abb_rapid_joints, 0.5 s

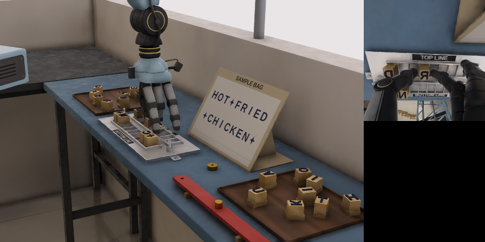R joints 22 40 -4 125 3 16 94, 519 -233 44, -2 -3 -100, -53 -84 3, 28, tips 0 -28 176, 30 96 176, 0 24 178, -30 96 176. Torso joints 556. Camera -701 -1039 535, 82 47 -33, 50 -87 0
MoveAbsJ [22.2,39.6,-4.3,125.0,2.9,15.8,94.0], vmax, fine, tool0;
g_MoveTo 28.4;
Set_thumb [0.0,-27.6,175.7];
Set_index [30.3,95.6,176.1];
Set_middle [0.0,24.1,178.4];
Set_ring [-30.3,95.6,176.2];
Set_torso [556.1];

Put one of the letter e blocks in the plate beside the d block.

MoveAbsJ [19.3,35.3,-4.8,124.5,1.1,20.7,92.4], vmax, fine, tool0;
g_MoveTo 38.1;
Set_thumb [0.0,-31.7,175.7];
Set_index [30.3,123.7,157.4];
Set_middle [0.0,29.7,178.4];
Set_ring [-30.3,123.0,158.7];
